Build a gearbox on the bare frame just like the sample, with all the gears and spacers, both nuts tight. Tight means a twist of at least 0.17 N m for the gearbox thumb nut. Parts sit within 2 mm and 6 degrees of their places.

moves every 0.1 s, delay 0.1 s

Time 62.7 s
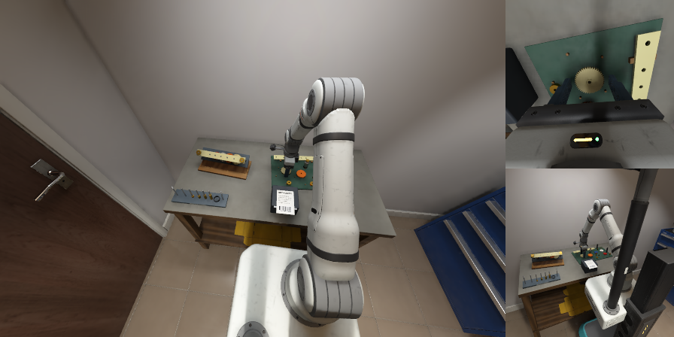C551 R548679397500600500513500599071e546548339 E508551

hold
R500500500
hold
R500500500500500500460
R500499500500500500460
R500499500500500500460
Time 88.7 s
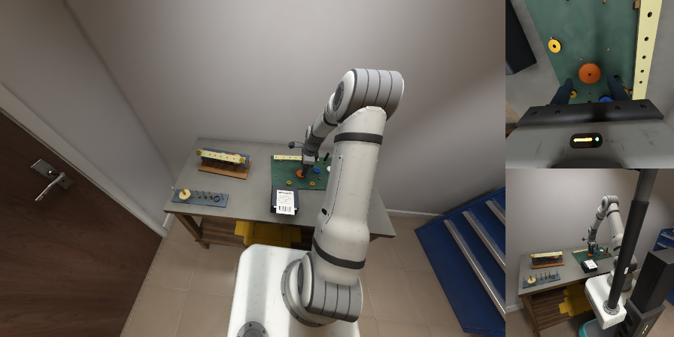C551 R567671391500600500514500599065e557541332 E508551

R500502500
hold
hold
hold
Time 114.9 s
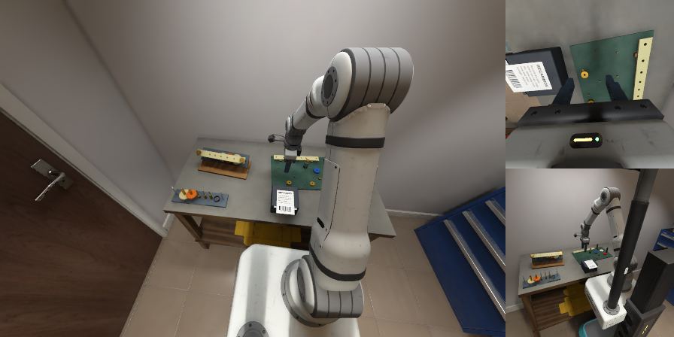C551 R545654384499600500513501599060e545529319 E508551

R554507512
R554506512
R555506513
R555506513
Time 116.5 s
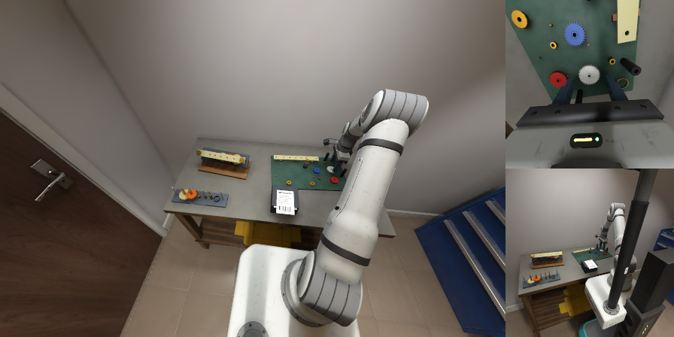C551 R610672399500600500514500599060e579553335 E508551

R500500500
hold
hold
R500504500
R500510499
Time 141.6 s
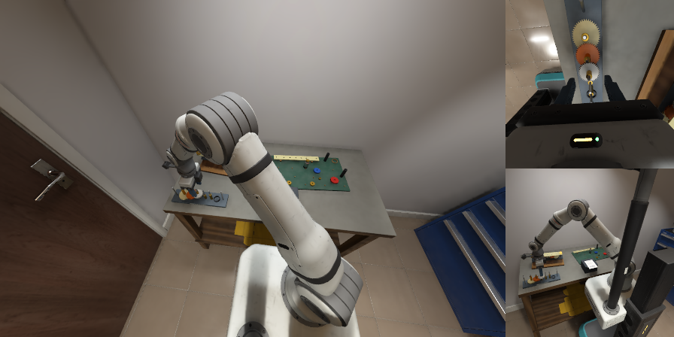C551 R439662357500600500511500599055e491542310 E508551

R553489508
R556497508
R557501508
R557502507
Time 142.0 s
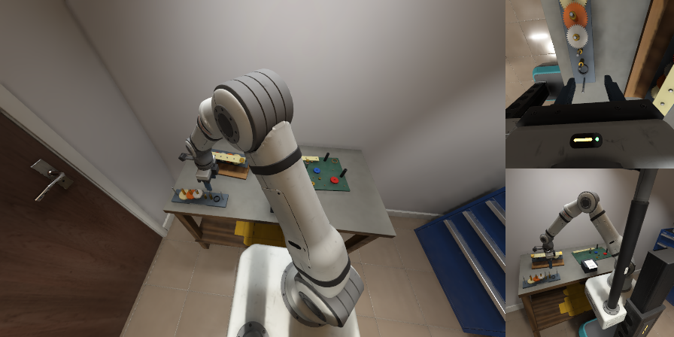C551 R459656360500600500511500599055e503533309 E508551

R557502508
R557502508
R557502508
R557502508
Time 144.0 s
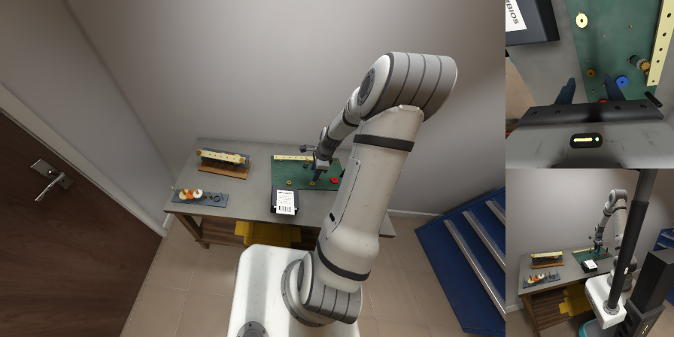C551 R579661377499600500512500599055e561532320 E508551

R556505508
R553510508
R542516506
R526521504
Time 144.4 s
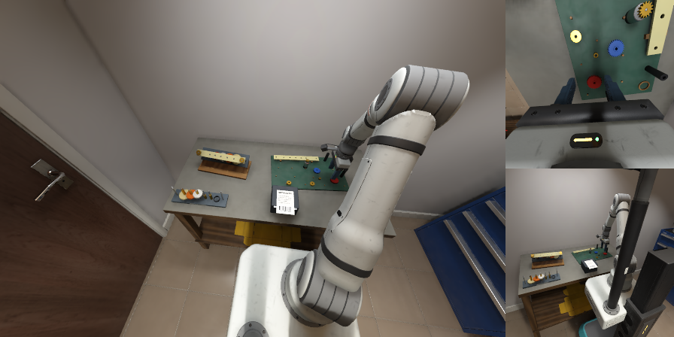C551 R602663380499600500512500599055e574538323 E508551

R511519502
R503513500
R500507500
R499503500
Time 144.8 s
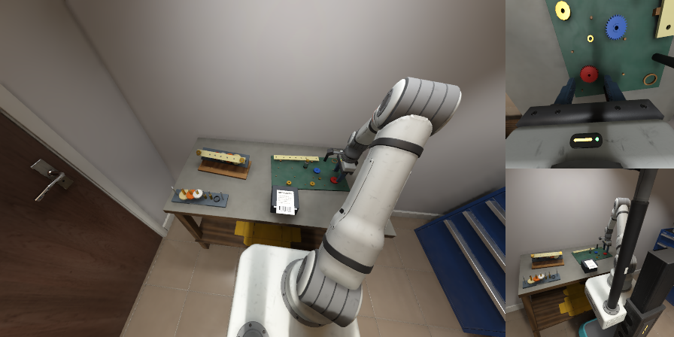C551 R609671381500600500512500599055e579544327 E508551

R499501500
hold
hold
R500505500
R500510500
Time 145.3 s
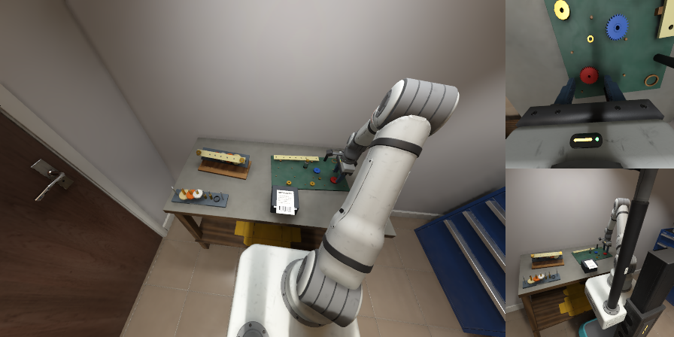C551 R609672381500600500512500599055e579544327 E508551

R500516499
R500518499
R500514499
R500508500
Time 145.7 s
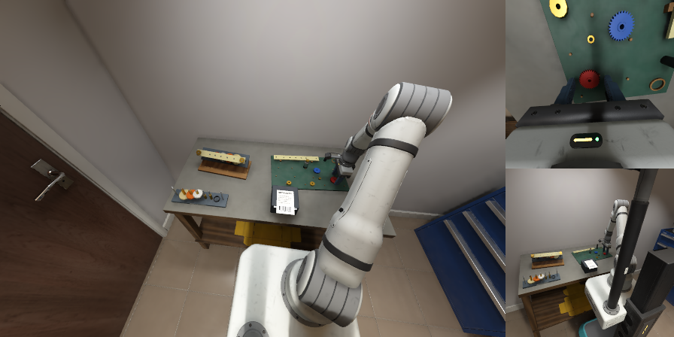C551 R609678381500600500512500599055e581547330 E508551

R500503500
hold
hold
R500500500500500500460
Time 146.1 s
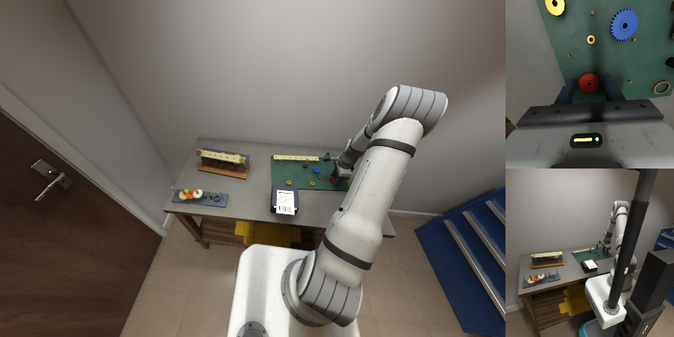C551 R609680381500600500512500599055e581549331 E508551

R500500500500500500460
R500500500500500500460
R500499500500500500460
R500499500500500500490
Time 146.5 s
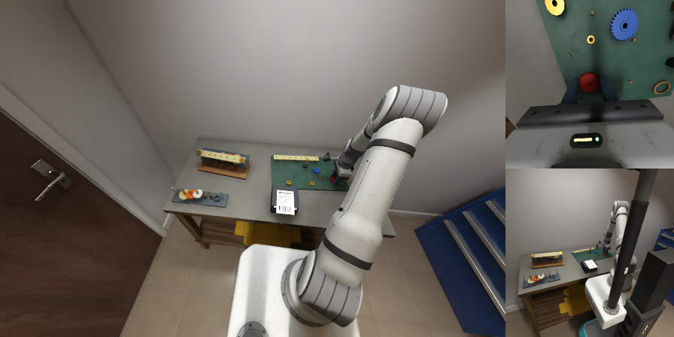C551 R609680381500600500512500599038e581549331 E508551

R500500500500500500490
R500498500500500500490
R500494500
R498486499
R495476499
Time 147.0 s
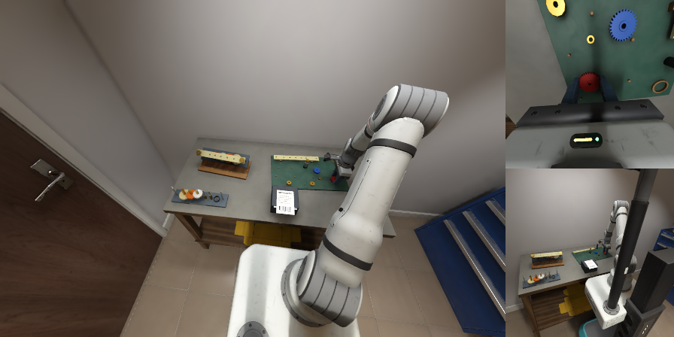C551 R609678381500600500512500599038e581548330 E508551

R484470497
R467470495
R454476493
R447484492
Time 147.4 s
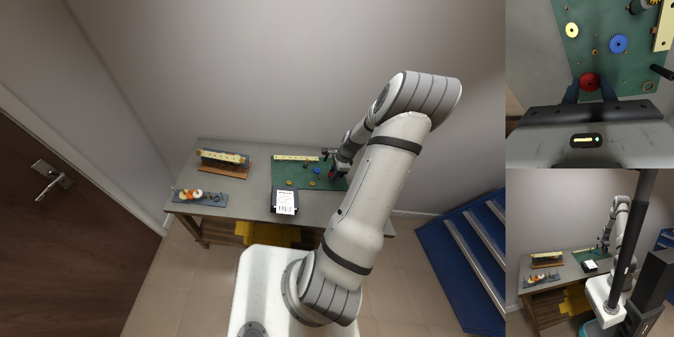C551 R599667380500600500512500599038e575540325 E508551

R445490491
R444493491
R444494491
R445494492
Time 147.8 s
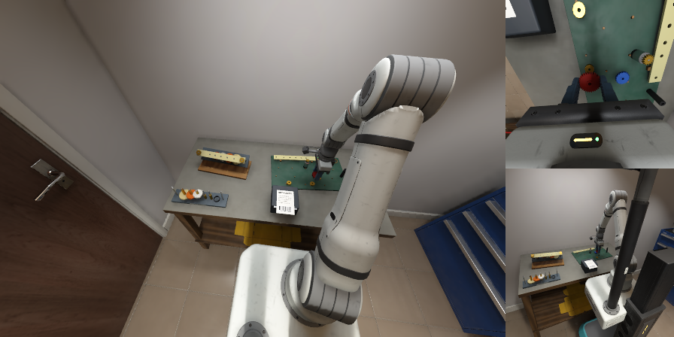C551 R576663376500600500512500599038e562532320 E508551

R445494492
R444495491
R444495491
R444494491
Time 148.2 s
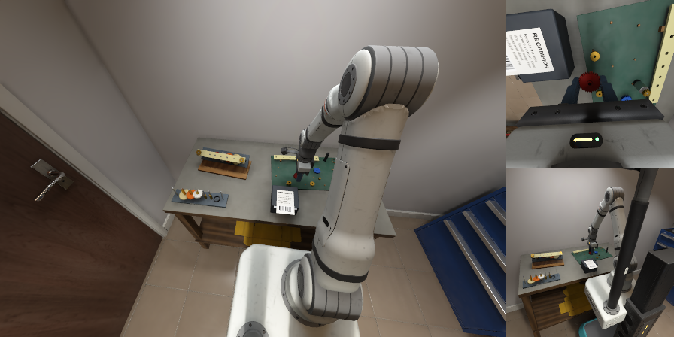C551 R553660373500600500512500599038e550528317 E508551

R444494492
R444494491
R444494492
R444494492
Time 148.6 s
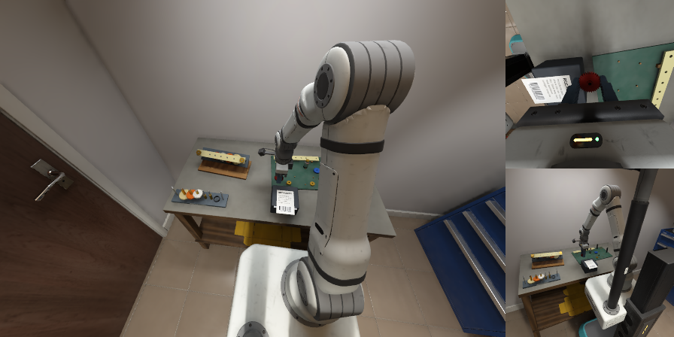C551 R530658369500600500512500599038e538526313 E508551

R444495492
R444495492
R444494492
R444494492
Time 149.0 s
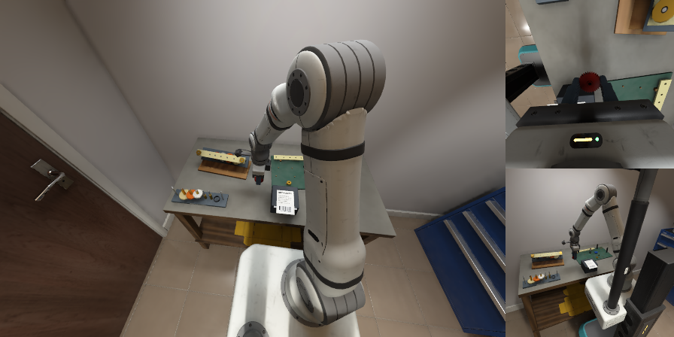C551 R506656365500600500512500599038e528525310 E508551

R444495493
R444495493
R444494492
R444494492
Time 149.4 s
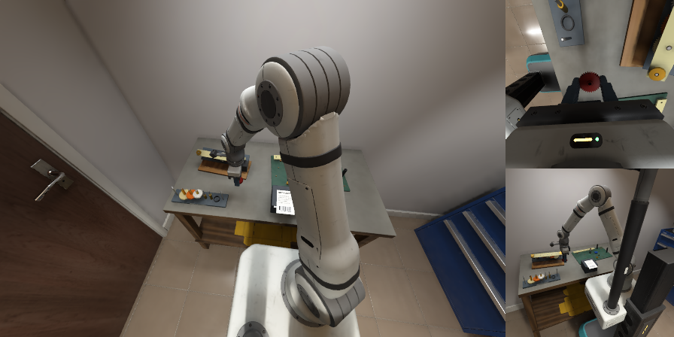C551 R483653362500600500512500599038e518527308 E508551

R444495492
R444495492500499500500
R445498492
R448503492
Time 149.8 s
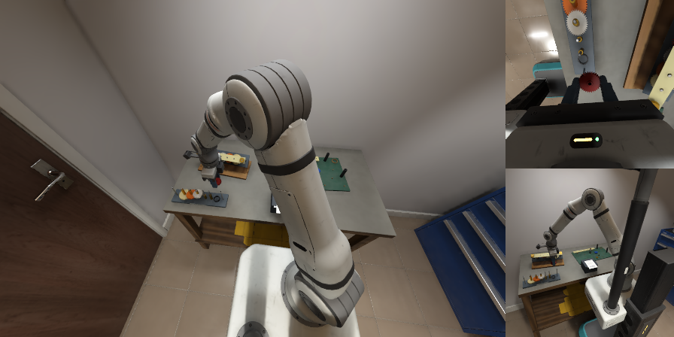C551 R459651358501600500511500599038e507530306 E508551

R459511494
R476518496
R491518498
R498512500
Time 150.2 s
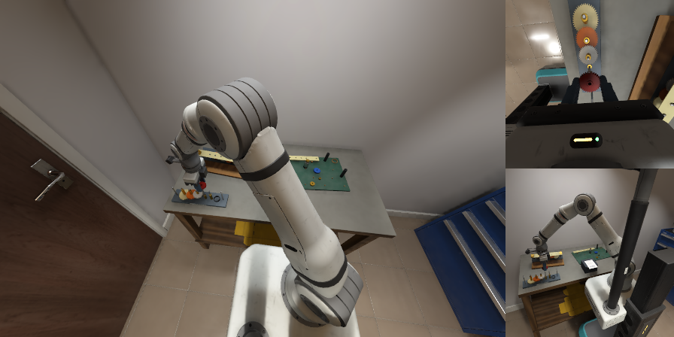C551 R445656356501600500511500599038e496536308 E508551

R500506500
R500503500
R500502500
hold
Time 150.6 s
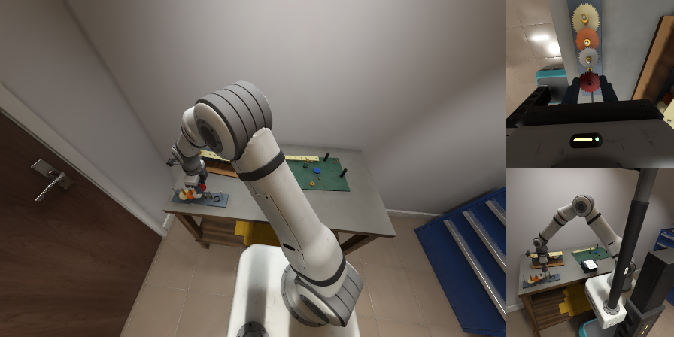C551 R444659356500600500511500599038e495538309 E508551

hold
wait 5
R500502500
R500503500
R500504500
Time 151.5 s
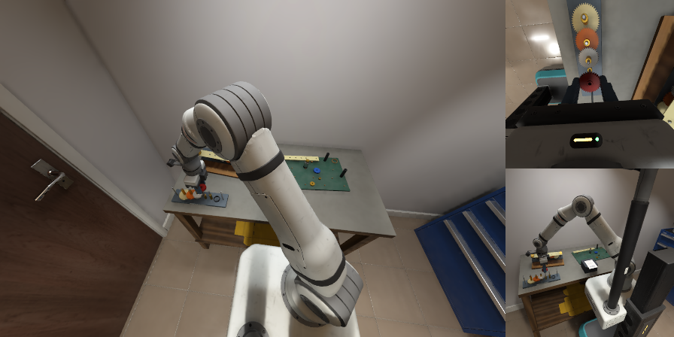C551 R444660356500600500511500599038e494538309 E508551

R500504500
R500505500
R500504500
R500503500
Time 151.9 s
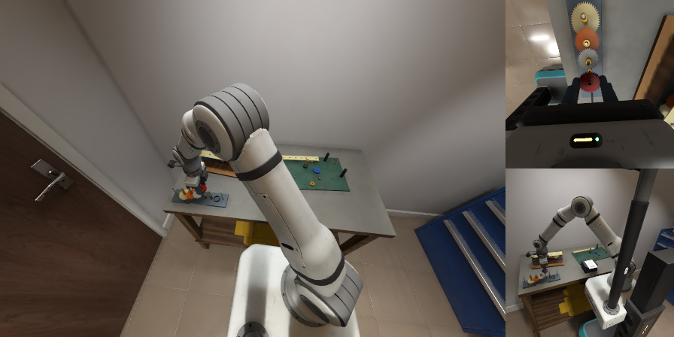C551 R444662356500600500511500599038e494539310 E508551

hold
hold
hold
R500506500
R500513500
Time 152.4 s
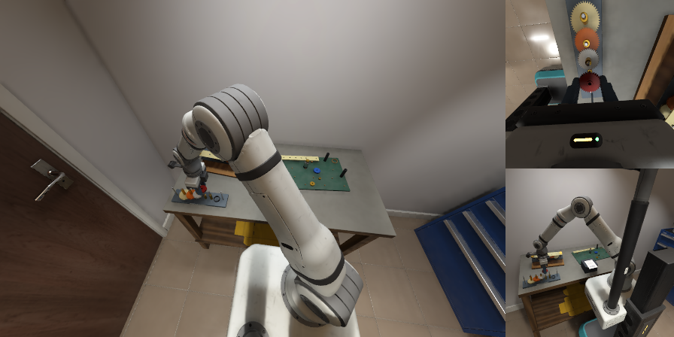C551 R444662356500600500511500599038e493540310 E508551

R500519500
R500521500
R500516500
R500510500
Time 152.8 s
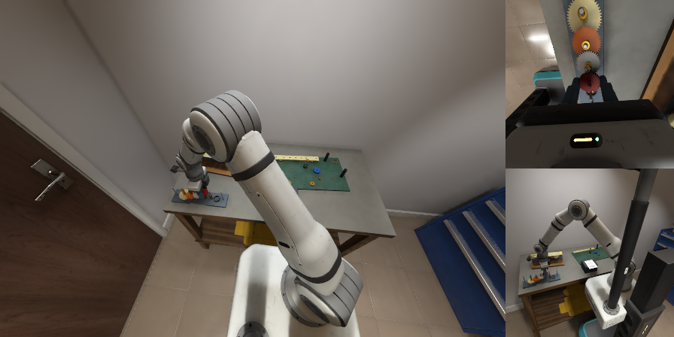C551 R444670356500600500511500599038e491543312 E508551

hold
hold
R500501500500500500510
hold
hold
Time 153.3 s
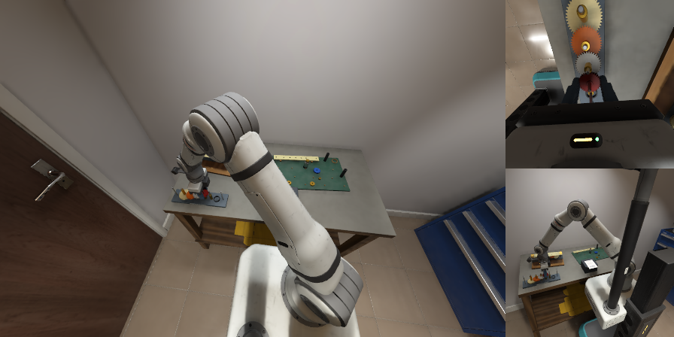C551 R444672356500600500511500599038e490544313 E508551

hold
R501499500
R501493499
R501485500
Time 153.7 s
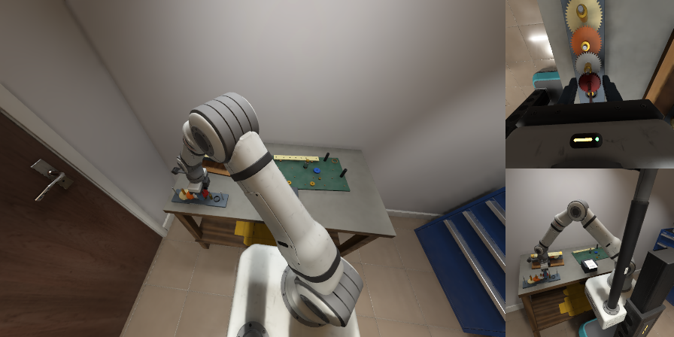C551 R444672356500600500511500599048e490544313 E508551

R506473501500501500500
R516465503500502500500
R533470506500503500500
R547482509499505500500
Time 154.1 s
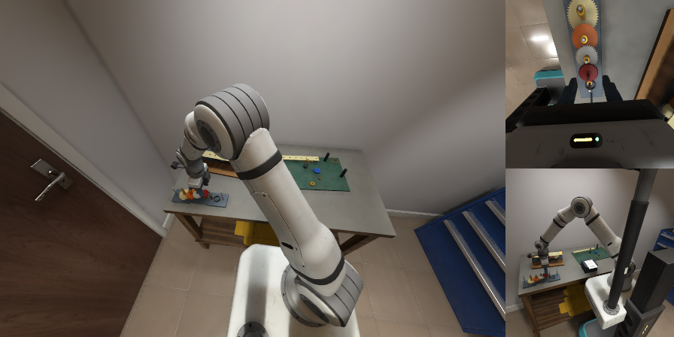C551 R447662357500600500512500599048e495538310 E508551

R555493512499506500500
R557499512500506499500
R557502511500506499500
R556503510500506500500
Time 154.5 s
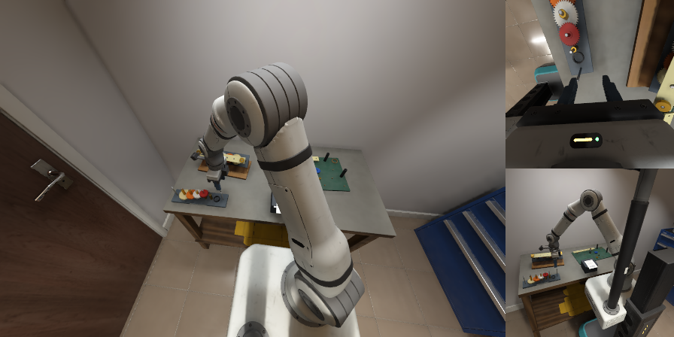C551 R469657361500600500520500598048e508532310 E508551

R556503511500506500500
R557503511500506499500
R557503512500507499500
R557504511500507499500
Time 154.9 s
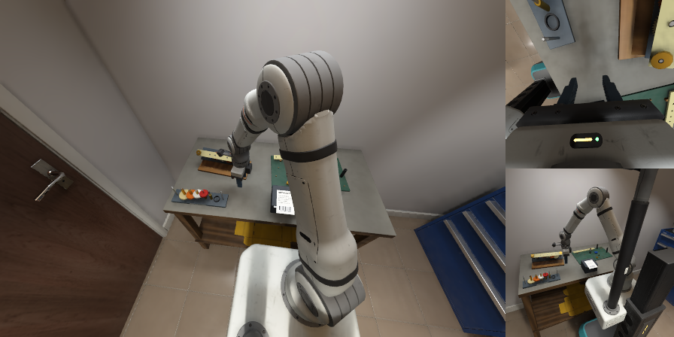C551 R493659366499600500529501596048e519529313 E508551

R557504511500507499500
R556503511501507499500
R556503511501507500500
R557503511500507500500
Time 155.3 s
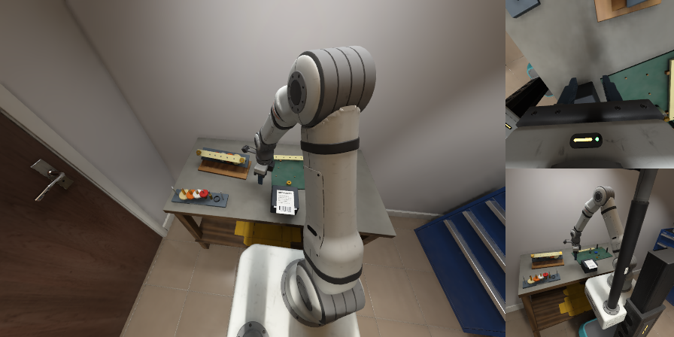C551 R516660370500600500538500592048e531528315 E508551

R557503512500507499500
R557504512500507499500
R557504511500506499500
R557503512500506499500
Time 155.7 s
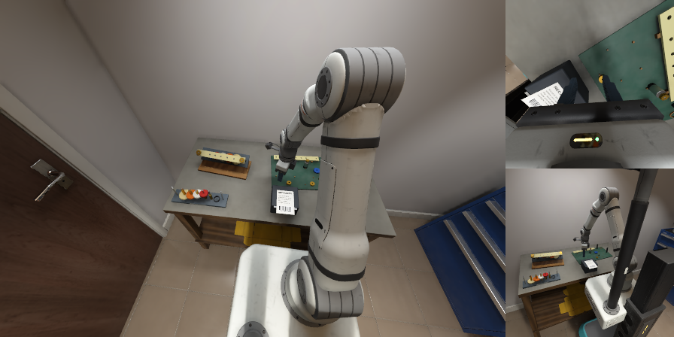C551 R540662375499600500548501588048e542529319 E508551

R556503512500506499500
R556504511500507499500
R557504512500506499500
R557504512500506500500
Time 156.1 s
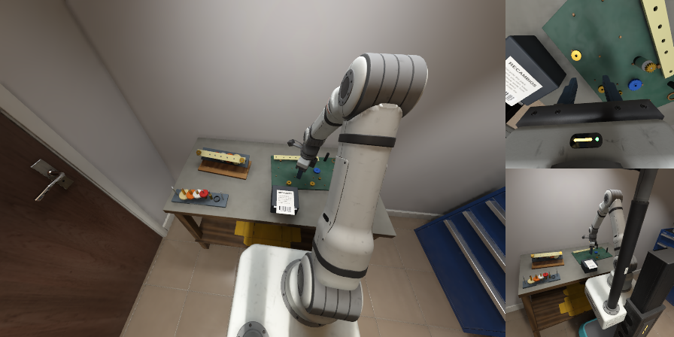C551 R564663380500600500556501583048e554532322 E508551

R554508511500506500500
R549514509501505499500
R534519506500503499500
R518521504
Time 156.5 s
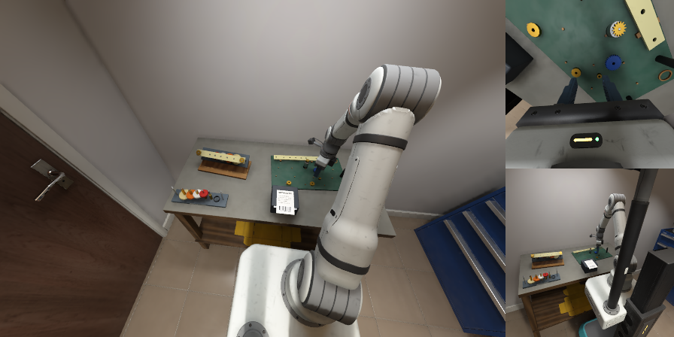C551 R587667384499600500562501578048e567538327 E508551

R506517502
R501510501
R500504500
R500502500
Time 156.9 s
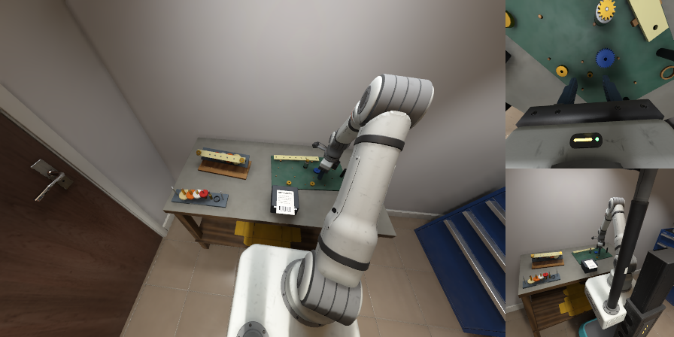C551 R592674385500600499563501578048e570543331 E508551

hold
hold
hold
R500504500501501500477
R500510500
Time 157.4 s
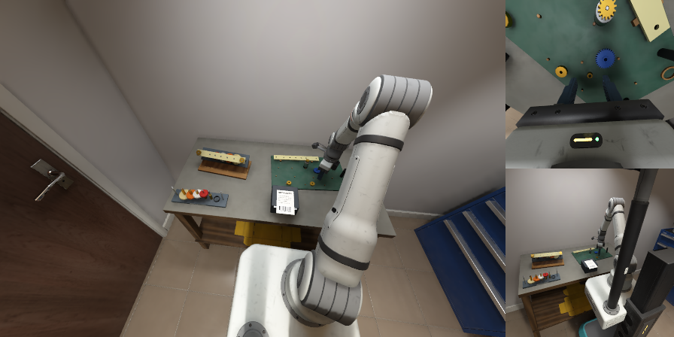C551 R592674385500600499563500578048e571544331 E508551

R500515500500500500500
R500516500
R500513500
R500508500
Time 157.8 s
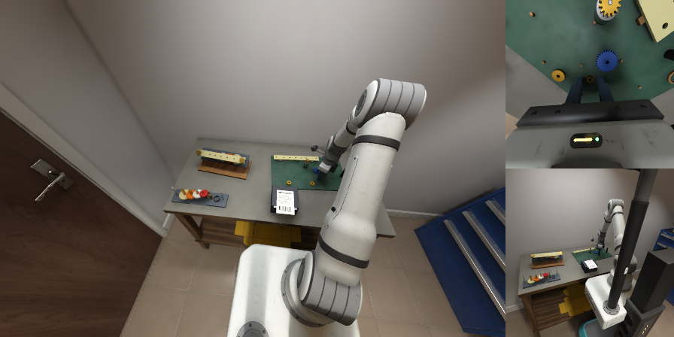C551 R592680385500600500563500577024e572547333 E508551

hold
hold
hold
hold
R500500500500500500475
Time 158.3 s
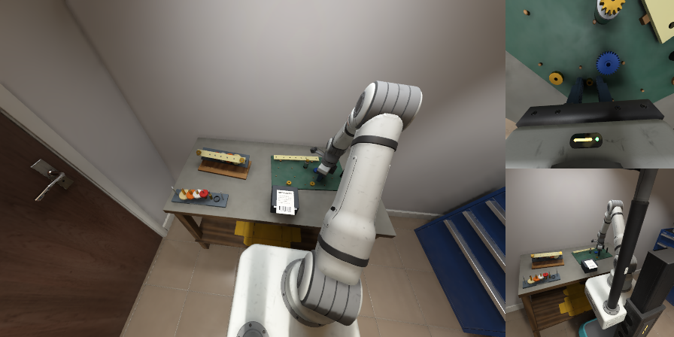C551 R592682386500600500563500577025e572548335 E508551

hold
hold
hold
hold
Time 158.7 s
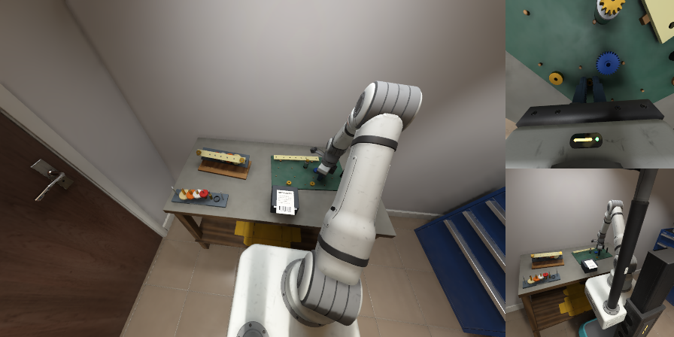C551 R592682386500600500563500577011e572548335 E508551

hold
R500499500
R500496500
R499491499
R494481498500499500500
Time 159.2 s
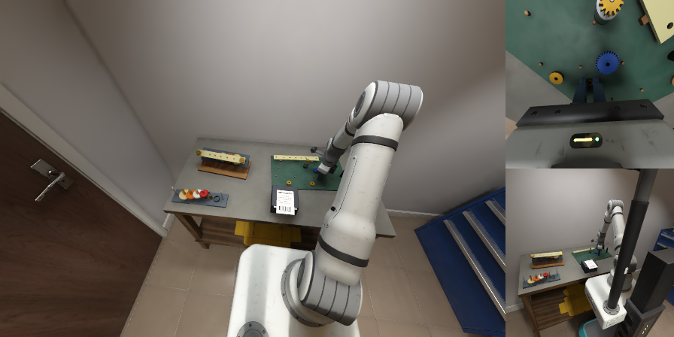C551 R592681386500600500563500577010e572548334 E508551

R487472497
R471471495500497500500
R456476491500495500500
R447483489500494500500
